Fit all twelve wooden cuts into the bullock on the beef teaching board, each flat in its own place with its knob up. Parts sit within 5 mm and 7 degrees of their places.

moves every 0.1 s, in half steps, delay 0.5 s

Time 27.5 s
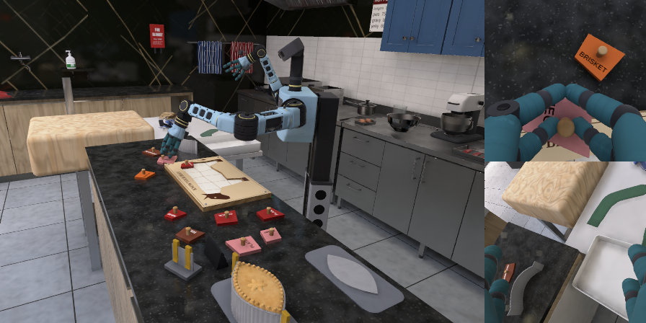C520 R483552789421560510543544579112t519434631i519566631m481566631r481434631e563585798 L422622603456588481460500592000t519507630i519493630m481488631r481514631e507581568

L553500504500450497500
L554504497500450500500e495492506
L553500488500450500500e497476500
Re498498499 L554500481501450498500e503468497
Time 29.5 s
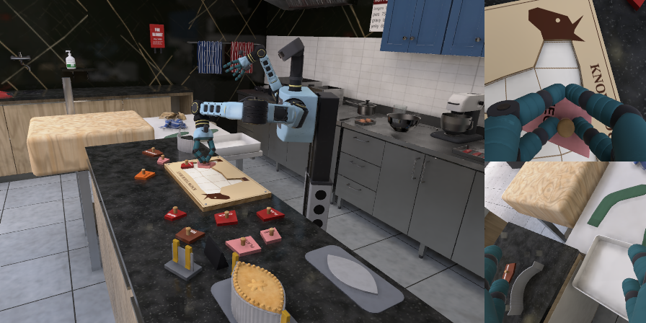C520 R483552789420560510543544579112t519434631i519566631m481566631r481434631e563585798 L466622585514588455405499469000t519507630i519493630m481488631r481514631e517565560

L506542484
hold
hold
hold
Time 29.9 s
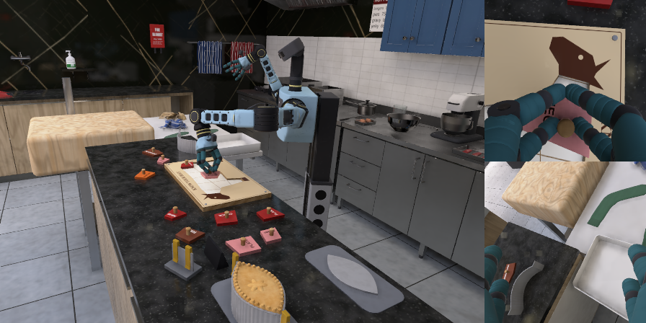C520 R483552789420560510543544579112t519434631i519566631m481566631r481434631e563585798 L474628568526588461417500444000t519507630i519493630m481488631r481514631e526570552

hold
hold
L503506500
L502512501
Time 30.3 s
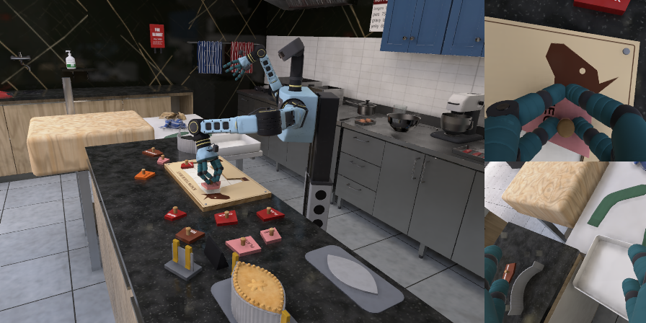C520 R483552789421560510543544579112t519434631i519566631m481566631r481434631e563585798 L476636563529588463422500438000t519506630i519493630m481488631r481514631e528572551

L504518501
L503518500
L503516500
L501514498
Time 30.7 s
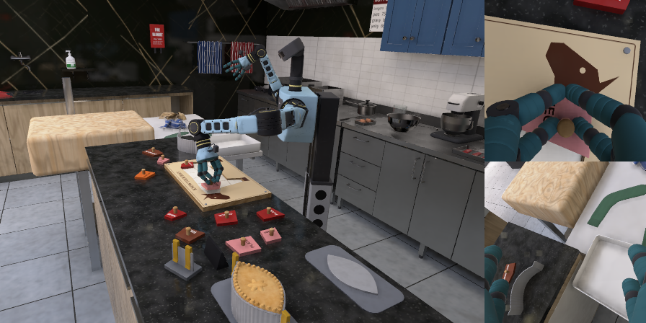C520 R483552789420560510543544579112t519434631i519566631m481566631r481434631e563585798 L476636563529588463421500438000t519506630i519493630m481488631r481514631e528572551

L502512494
L504508490
L505506491i500503499
L505504494500500503500
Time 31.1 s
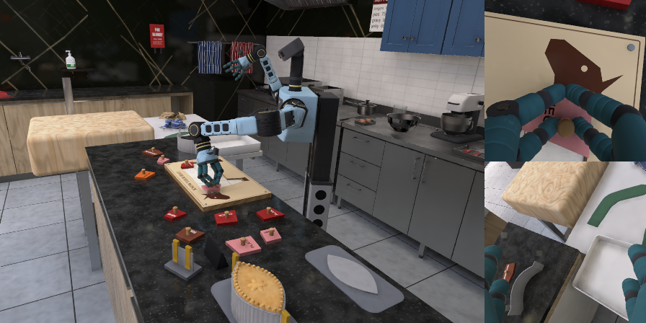C520 R483552789421560510543544579112t519434631i519566631m481566631r481434631e563585798 L476639563529588463421500438000t519506630i519493630m481488631r481514631e527573551

hold
hold
L501500498500500500500t500498500
hold
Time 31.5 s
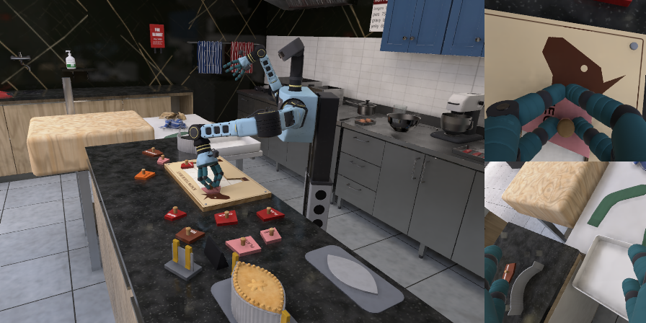C520 R483552789421560510543544579112t519434631i519566631m481566631r481434631e563585798 L476641562529588463421500438000t519506630i519493630m481488631r481514631e527574551

hold
hold
Lt500498499i500504499
hold
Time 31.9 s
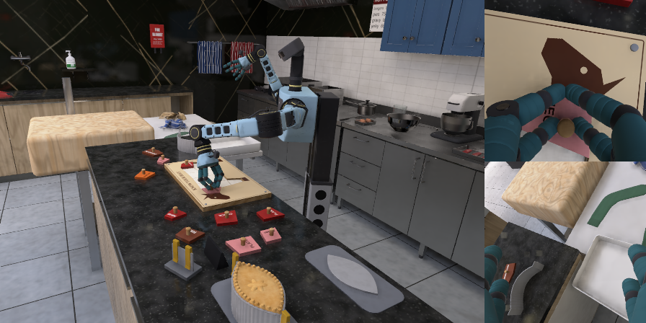C520 R483552789420560510543544579112t519434631i519566631m481566631r481434631e563585798 L476641562528589463421499438000t519506630i519493630m481488631r481514631e528574551

hold
L501502498
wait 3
Lt500502500i500500499m500503499r500497499
Lt500509500i500492500m500497499r500502499
Lt500513501i500487501m500493500r500506500
Li500488501m500493500r500507500
Lt500506500m500493500
hold
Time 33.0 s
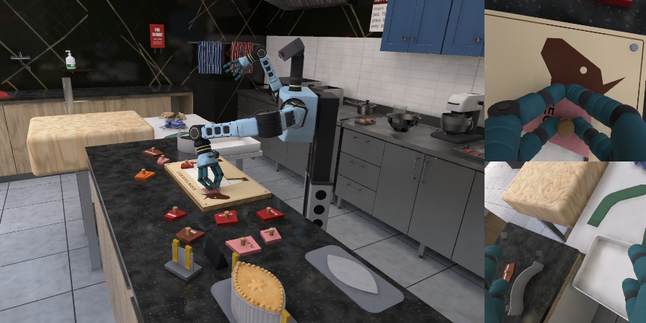C520 R483552789420560510543544579112t519434631i519566631m481566631r481434631e563585798 L476641562528589463421499438000t519506631i519493631m481487631r481513631e528574551

Lm500496500r500503500
Lm500499500
Lm500501500
hold
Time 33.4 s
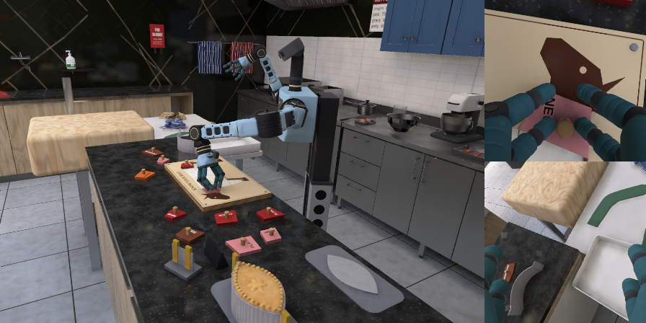C520 R483552789421560510543544579112t519434631i519566631m481566631r481434631e563585798 L476641562529588463421500438021t519519631i519482631m481482631r481518631e528574551

hold
L501474498t500502500i500498499m500499500r500503500
L504450495500502500500i500498500m500499501e507480498
L510428477502514501500r500501500e530482487
L518424452502528501500r500499500
L529440424502538501500
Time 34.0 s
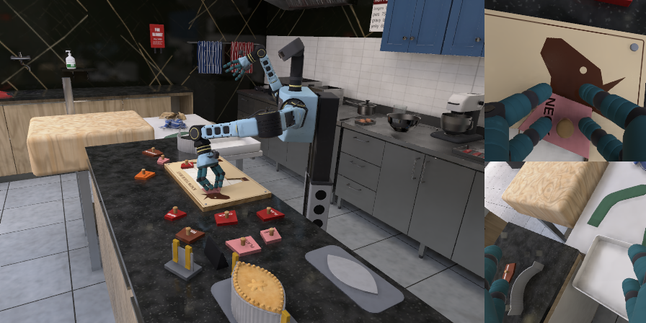C520 R483552789420560510543544579112t519434631i519566631m481566631r481434631e563585798 L476641562529588463421500438024t519520631i519480631m481479631r481521631e528574551

L536460404500544500500
L540478391501546498500
L539488386501548498500
L539498386503548500500
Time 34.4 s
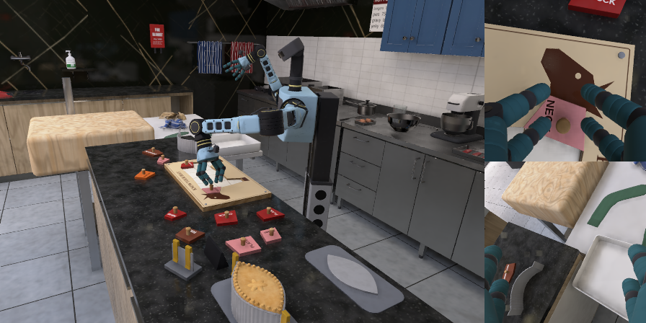C520 R483552789421560510543544579112t519434631i519566631m481566631r481434631e563585798 L476635561527589463420499440027t519522631i519479631m481478631r481524631e530572550

L541502387502548501500
L541508390500548500500
L540514391499546502500e581540505
L536524401500542500500e568534507
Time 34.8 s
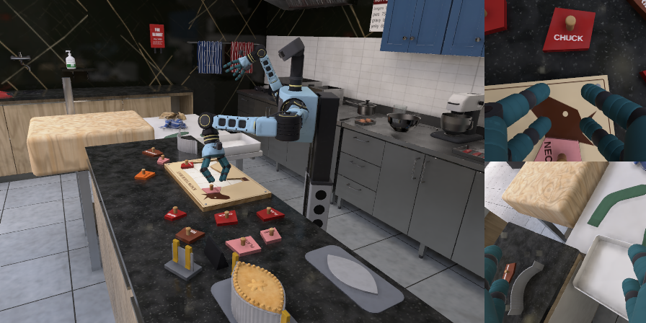C520 R483552789420560510543544579112t519434631i519566631m481566631r481434631e563585798 L481627546517589459408499460028t519522631i519478631m481478632r481522631e544574545

L530532417500538500500
L520536443500530500500
L513534467499522502500
L506524487499514502500
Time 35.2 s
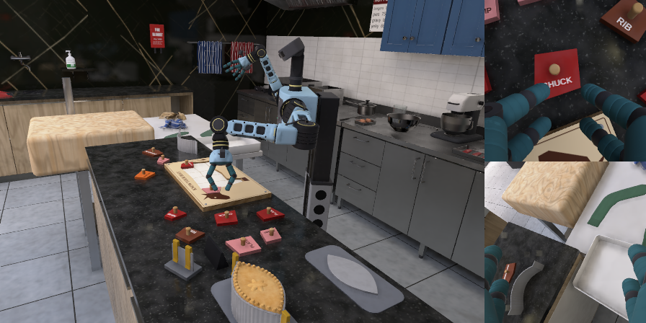C520 R483552789420560510543544579112t519434631i519566631m481566631r481434631e563585798 L487627525504590458400500491028t519522631i519478631m481478632r481522631e560580543

L504512495
hold
hold
hold
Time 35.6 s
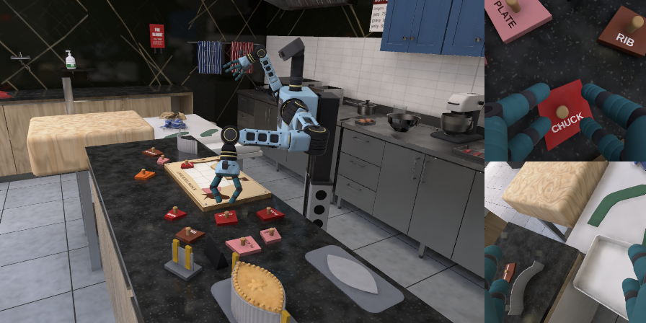C520 R483552789420560510543544579112t519434631i519566631m481566631r481434631e563585798 L491632511495591459401500512028t519522631i519478631m481478632r481522631e569585543

hold
hold
L502498501
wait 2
L503520503500498500500
L505540504i500501499m500502499
L506550502t500497499i500507498m500507498r500495499
L504546501t500496500i500505500m500506500r500496500
L503532500t500496500r500496500
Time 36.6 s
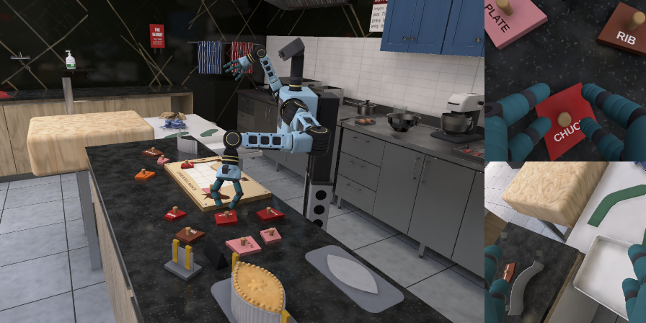C520 R483552789421560510543544579112t519434631i519566631m481566631r481434631e563585798 L491635510493591458401500516028t519522631i519478631m481478632r481522631e571586544

L502518501t500497501i500503501m500504501r500496501
Lt500496500i500504500m500505500r500496500
L502502501t500495500i500505500m500506500r500496500
Lt500495500i500505500m500506500r500495500
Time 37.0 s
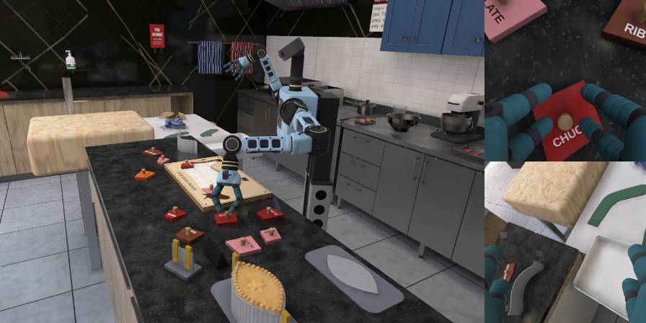C520 R483552789421560510543544579112t519434631i519566631m481566631r481434631e563585798 L492641511494591458401500515023t519521631i519481630m481482631r481520631e571585544

Lt500495500i500505500m500501500r500500501
Lt500495500i500505500m500500499r500501500
Lt500495500i500505500r500500499
Lt500495500i500505500
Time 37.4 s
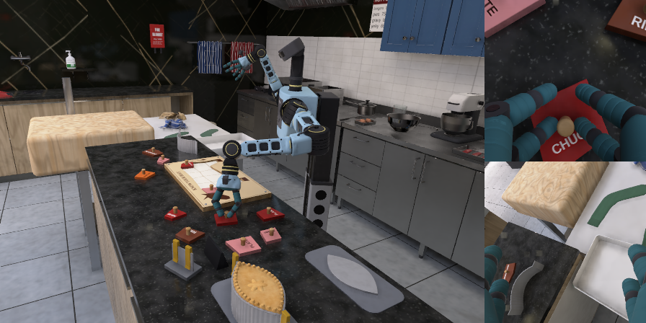C520 R483552789421560510543544579112t519434631i519566631m481566631r481434631e563585798 L492644511494591458401500515014t519516631i519485631m481486631r481516631e570585544

Lt500495500i500504500
Lt500498499i500504498m500506498r500494498
Lt500499498
hold
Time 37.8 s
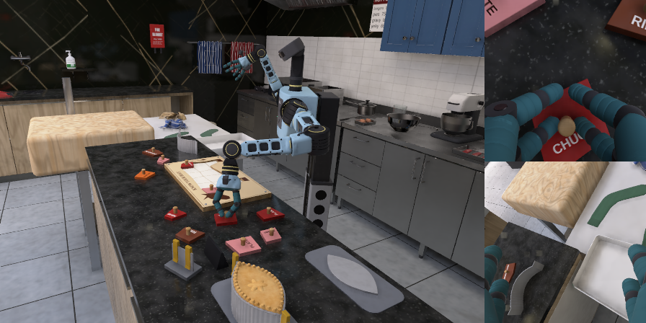C520 R483552789420560510543544579112t519434631i519566631m481566631r481434631e563585798 L492644511494591458401500515004t519510631i519490631m481487632r481516632e570585544

hold
L503474500
L503446503500504500500e506510502
L498418511500518500500
L492408525500534500500
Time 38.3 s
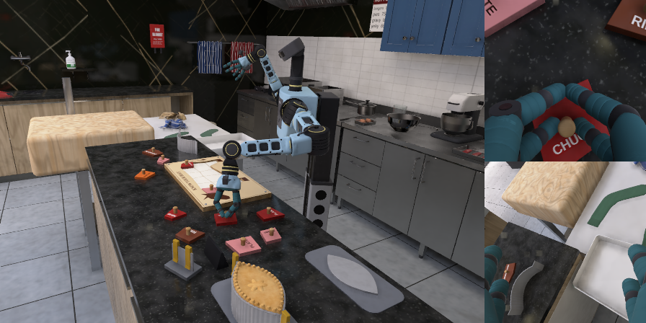C520 R483552789421560510543544579112t519434631i519566631m481566631r481434631e563585798 L492644511494591458401500515000t519507631i519494631m481488631r481515631e570585544

L482414545500544500500
L474428560500548500500
L467448577501550498500
L463464585501550498500
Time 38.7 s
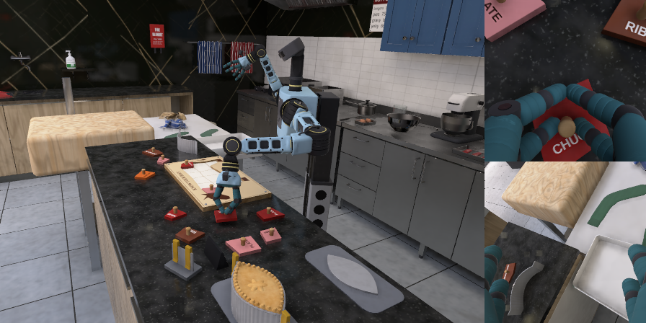C520 R483552789421560510543544579112t519434631i519566631m481566631r481434631e563585798 L492639511493591458401500517000t519507630i519494630m481488631r481515631e571585544

L463480590501550498500e489502498
L462490592500550500500
L463496593502550501500
L463498593502550501500
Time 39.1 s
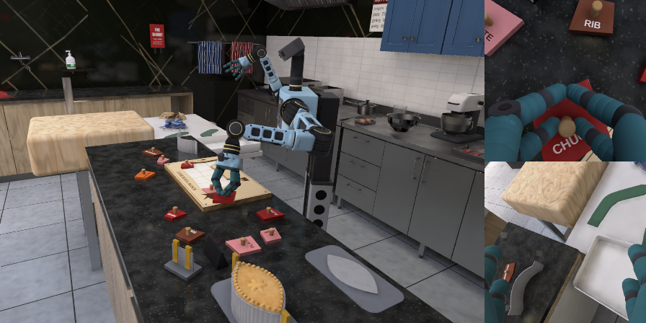C520 R483552789420560510543544579112t519434631i519566631m481566631r481434631e563585798 L489627517484591461407500537000t519507630i519494630m481488631r481515631e573586544

L463500593503550500500
L462500595503550500500
L464500596503550500500
L464500596503550500500
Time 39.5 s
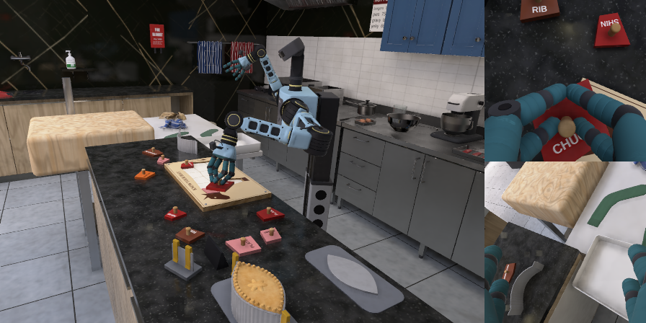C520 R483552789421560510543544579112t519434631i519566631m481566631r481434631e563585798 L481622534473591467424501565000t519507630i519494630m481488631r481515631e571586544

L465504594502550501500
L465508594502552501500
L466518593502552501500
L467526589503550500500
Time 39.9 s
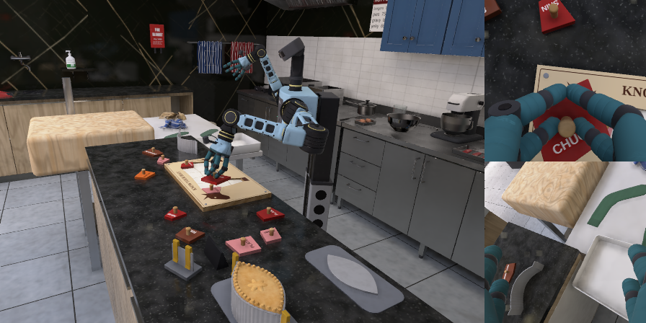C520 R483552789421560510543544579112t519434631i519566631m481566631r481434631e563585798 L475622550465591477446500584000t519507630i519494630m481488631r481515631e568584543

L475542571501544498500
L482554554501538498500
L492558530502526501500
L498552514
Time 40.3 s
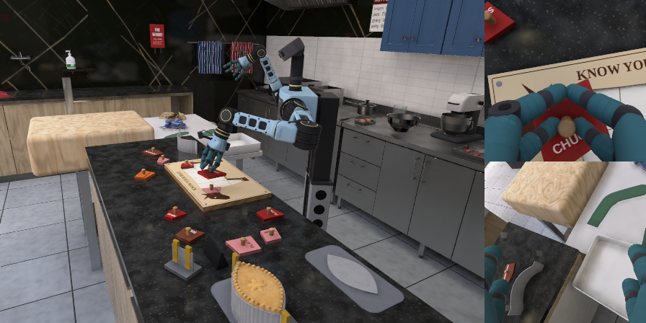C520 R483552789421560510543544579112t519434631i519566631m481566631r481434631e563585798 L469623566460591488472500596000t519507630i519494630m481488631r481515631e561581543

L502534504502504501500
hold
L503504500
hold
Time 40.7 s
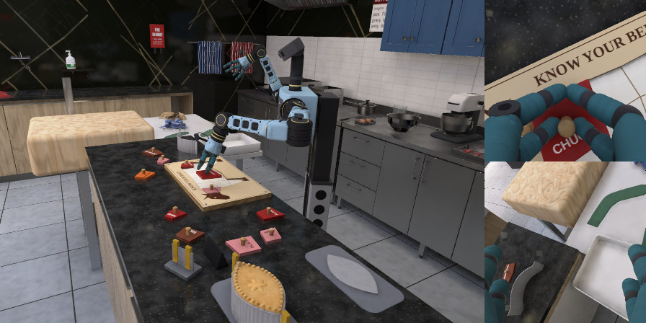C520 R483552789421560510543544579112t519434631i519566631m481566631r481434631e563585798 L464630578460591498497501600000t519507630i519494630m481488631r481515631e554578543

hold
hold
L501508498501500498500
L501516498502500494500
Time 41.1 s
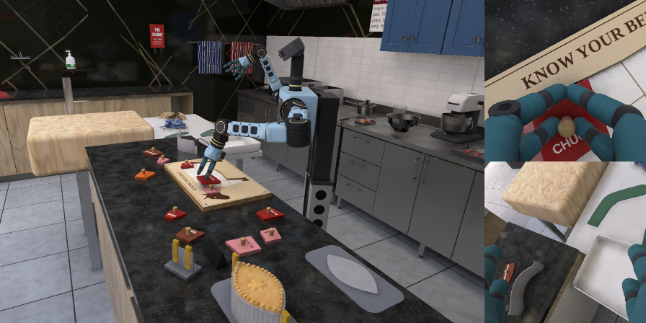C520 R483552789420560510543544579112t519434631i519566631m481566631r481434631e563585798 L464635579459591500500500600000t519507630i519494630m481488631r481515631e554579543

L501520498
L501520498
L503516500
L501514498
L501510496
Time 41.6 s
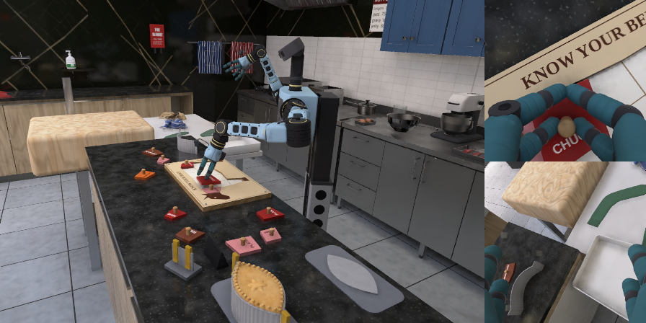C520 R483552789420560510543544579112t519434631i519566631m481566631r481434631e563585798 L464636579459591500500500600000t519507630i519494630m481488631r481515631e554579543

L500508494
L500506494
hold
L501502498
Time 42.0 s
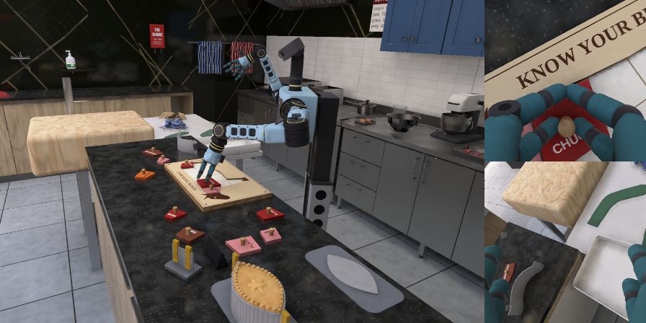C520 R483552789421560510543544579112t519434631i519566631m481566631r481434631e563585798 L464640579462592501500499600000t519507630i519494630m481488631r481515631e552578543

hold
hold
hold
hold
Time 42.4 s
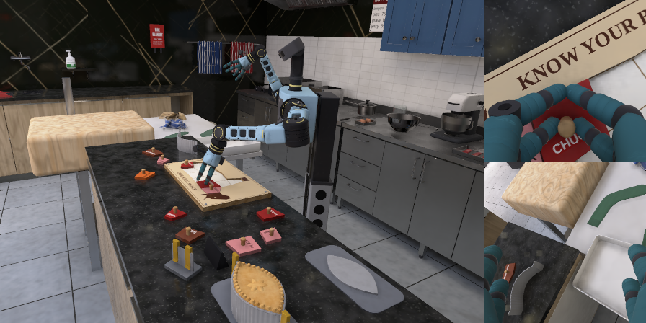C520 R483552789420560510543544579112t519434631i519566631m481566631r481434631e563585798 L464641578462592501500499600000t519507630i519494630m481488631r481515631e552579543

Lt500502500i500499499m500502499r500497499
Lt500508501i500491500m500496500r500502500
Lt500512501i500487501m500492500r500505500
Li500488501m500492500r500505500
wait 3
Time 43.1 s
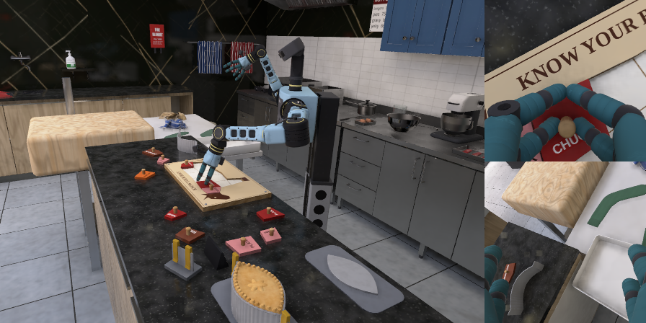C520 R483552789420560510543544579112t519434631i519566631m481566631r481434631e563585798 L464642578462592501500499600000t519509630i519493630m481488631r481515631e552579543

Li500499500
hold
hold
L503474500t500502500i500498500m500498500r500502500
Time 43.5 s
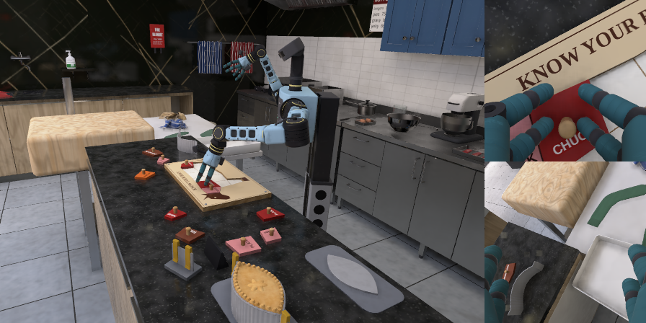C520 R483552789421560510543544579112t519434631i519566631m481566631r481434631e563585798 L463642578461592501500499600023t519520631i519481631m481480631r481520631e552579543

L501450496500502500500
L493428472499504502500m500499500r500501500
L482424444500506503500
L470438413499506504500
L463460390500508506500
L460478379500508506500
L458490375499508507500
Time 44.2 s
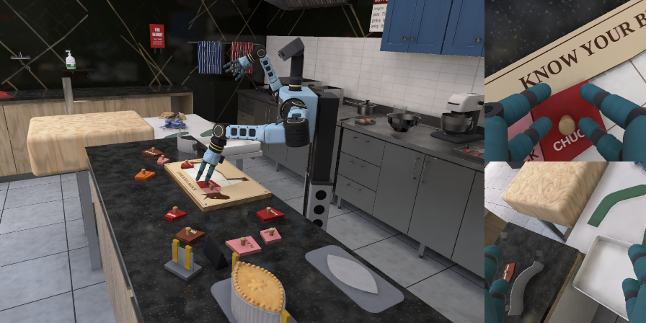C520 R483552789421560510543544579112t519434631i519566631m481566631r481434631e563585798 L463640578461592501500499600025t519521631i519479631m481479631r481521631e553578543

L457496374498508506500
L458500372498506506500
L458504372498506506500
Re499500502 L460510376499506507500e447482509
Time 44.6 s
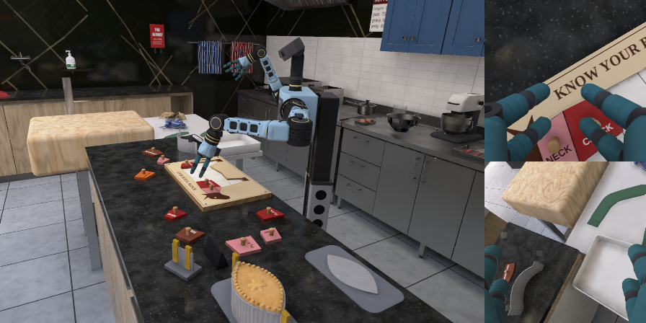C520 R483552789420560510543544579112t519434631i519566631m481566631r481434631e563585798 L459628566460592503505499600027t519522631i519478631m481478631r481522631e554578543

L465522389498506506500
L468528406496506507500
L479534433
L488536460496502505500
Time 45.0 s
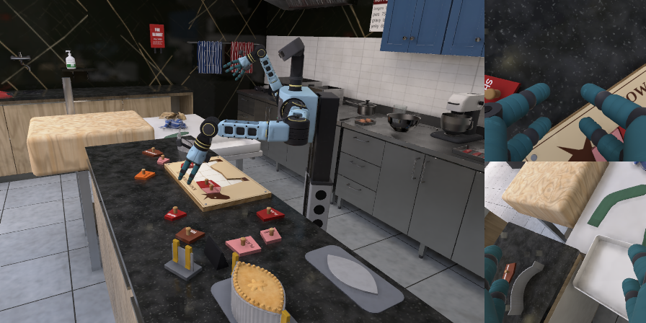C520 R483552789420560510543544579112t519434631i519566631m481566631r481434631e563585798 L451626545458590505510499600027t519522631i519478631m481478631r481522631e551577543

L496526480
L501514493499500502500
hold
hold
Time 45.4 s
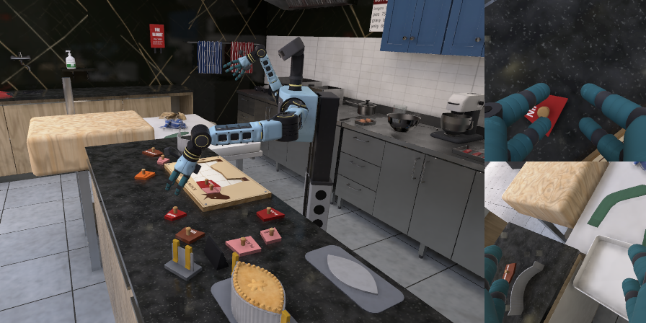C520 R483552789420560510543544579112t519434631i519566631m481566631r481434631e563585797 L444629528456589508514498599028t519522631i519478631m481478631r481522631e541575545

hold
L503522500
L504542498t500499500i500501500r500499500
L504552498t500495499i500507499m500506499r500494499
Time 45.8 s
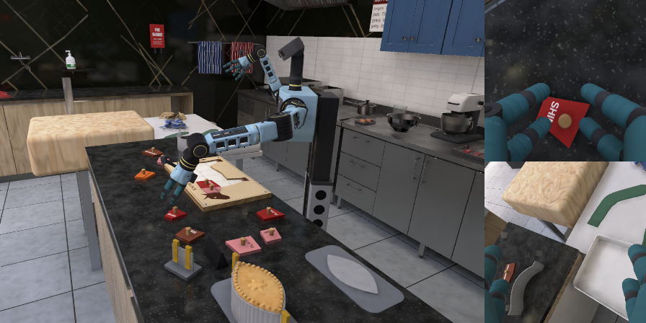C520 R483552789420560510543544579112t519434631i519566631m481566631r481434631e563585797 L442634520454588507515500599028t519522631i519478631m481478631r481522631e537575546

L503544500t500495500i500505500m500504500r500496500
L503530500t500495500i500505500m500504500r500496500
L502516501t500496500i500504500m500504500r500496500
L503506503t500495500i500505500m500504500r500496500
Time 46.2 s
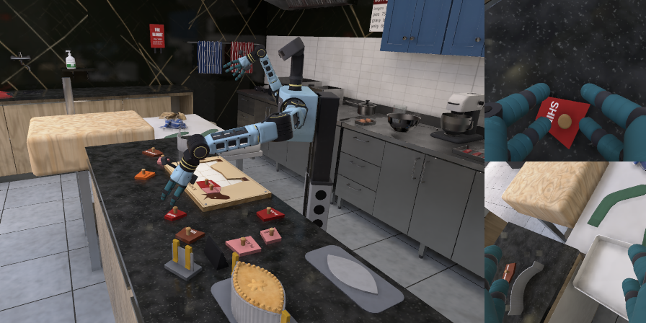C520 R483552789420560510543544579112t519434631i519566631m481566631r481434631e563585797 L442635520454588507515500599028t519522631i519478631m481478631r481522631e537575547

Lt500495500i500505500m500504500r500496500
Lt500495500i500505500m500504500r500496500
Lt500495500i500505500m500504500r500496500
Lt500495500i500505500m500499500r500501500
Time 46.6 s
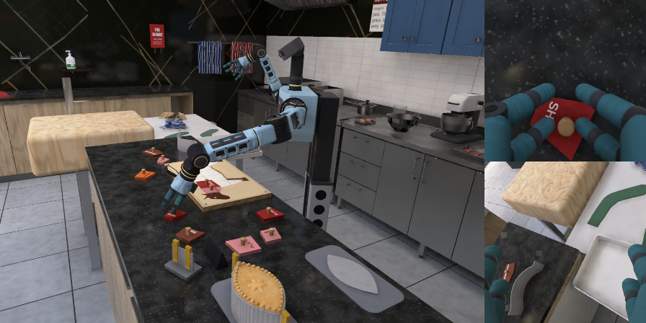C520 R483552789421560510543544579112t519434631i519566631m481566631r481434631e563585797 L442644520454588507515500599017t519516631i519484631m481482631r481517631e536577547

Lt500495500i500505500
Lt500498500i500503500m500501500r500499500
Lt500498499i500504498m500507498r500493498
Lt500495497i500508496m500511497r500489497
